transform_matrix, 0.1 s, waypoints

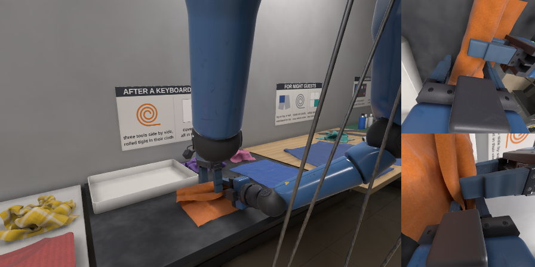R 452 -45 46, 98 0 -18, 18 0 98, 32. L 459 0 57, -15 0 -99, -99 0 15, 78. Base. Camera -127 381 388, 84 -50 -20, -51 -86 -4
right matrix: -0.001 0.177 0.984 0.452 1.000 0.001 0.001 -0.045 -0.001 0.984 -0.177 0.046; gripper: 0.032
left matrix: -0.003 -0.989 -0.145 0.459 -1.000 0.002 0.002 0.000 -0.002 0.145 -0.989 0.057; gripper: 0.078
base: 0.000 0.000 0.000

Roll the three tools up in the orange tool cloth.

right matrix: -0.001 0.182 0.983 0.452 1.000 -0.003 0.001 -0.044 0.003 0.983 -0.182 0.046; gripper: 0.030
left matrix: -0.003 -0.991 -0.131 0.459 -1.000 0.003 0.002 0.000 -0.001 0.131 -0.991 0.053; gripper: 0.073
